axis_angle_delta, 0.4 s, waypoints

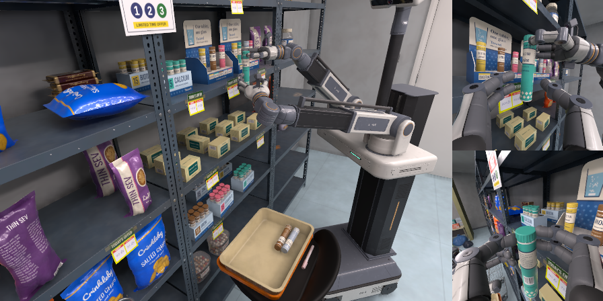R 683 9 1531, 98 21 2, 21 -98 -2, 23, tips 0 -22 129, 12 18 130, -12 18 130. L 676 67 1448, -1 -94 33, -100 1 2, 41, tips 0 30 146, 12 -29 146, -12 -28 146. Camera 971 1102 1657, -16 -88 -45, -98 20 -4

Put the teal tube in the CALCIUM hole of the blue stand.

right position: 2.5 -2.6 4.0; rotation: 0.78 -0.37 0.50 7.5; gripper: 0.9; thumb: 0.0 1.1 -0.5; index: 0.0 -1.0 -0.4; middle: 0.0 -1.0 -0.4
left position: -1.2 4.3 -6.0; rotation: 0.34 0.65 0.69 15.0; gripper: 2.6; thumb: 0.0 -0.9 0.0; index: 0.0 0.8 0.0; middle: 0.0 0.7 0.0
